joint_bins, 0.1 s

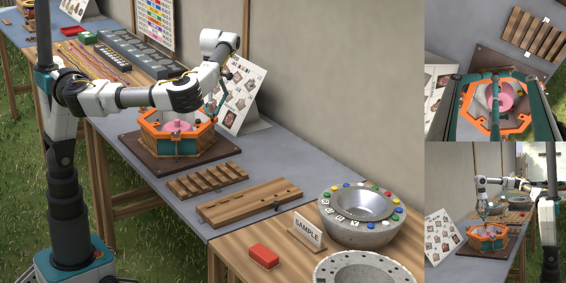R joints 112 57 -95 95 -80 99 47, 525 -273 174, 0 -1 -100, -99 15 0, 16, tips 0 -14 199, 12 7 199, -12 7 199. Torso joints 302. Base. Camera -581 -1978 1138, 48 74 -47, 84 -55 -1

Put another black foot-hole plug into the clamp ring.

128 119 130 130 130 128 134 1 128 128 128 128 128 128 128 128 128 128 128 128 128
